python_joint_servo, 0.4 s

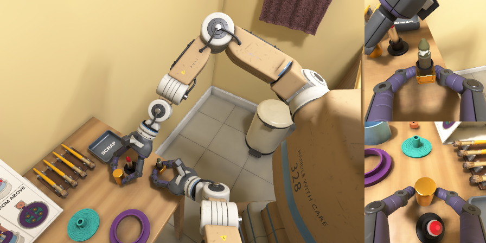R joints -58 147 39 98 -4 -3 -157, 582 -154 38, 57 54 -62, 69 -72 1, 30, tips 0 -24 146, 0 22 146. L joints 94 -7 -106 91 -24 -45 -151, 460 -180 17, 60 -64 -48, -73 -69 0, 20, tips 0 19 144, 0 -18 146. Torso joints 331. Base. Camera 417 152 666, -5 -63 -78, -100 7 1
right.servo_j([-1.015, 2.559, 0.684, 1.716, -0.061, -0.045, -2.734])
right.gripper.move(0.030)
right.move_thumb(0.000, -0.024, 0.146)
right.move_index(0.000, 0.022, 0.146)
left.servo_j([1.636, -0.119, -1.843, 1.593, -0.417, -0.779, -2.643])
left.gripper.move(0.020)
left.move_thumb(0.000, 0.019, 0.144)
left.move_index(0.000, -0.018, 0.146)
torso.move(0.331)
base.move(0.000, 0.000, 0.000)

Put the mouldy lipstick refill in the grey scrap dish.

right.servo_j([-1.007, 2.555, 0.683, 1.719, -0.064, -0.041, -2.732])
right.gripper.move(0.042)
right.move_thumb(0.000, -0.030, 0.146)
right.move_index(0.000, 0.030, 0.146)
left.servo_j([1.632, -0.120, -1.850, 1.588, -0.416, -0.774, -2.646])
left.gripper.move(0.005)
left.move_thumb(0.000, -0.024, 0.115)
left.move_index(0.000, 0.038, 0.094)
